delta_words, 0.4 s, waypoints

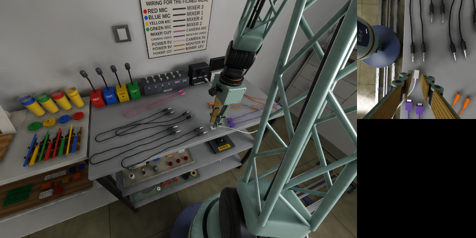R 190 551 488, -6 100 -2, -27 0 96, 27. Base. Head -22 47. Camera 607, 0 74 68, 100 0 0

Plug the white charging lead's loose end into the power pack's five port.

R right 3 down 33 tipaway 0 B500500500
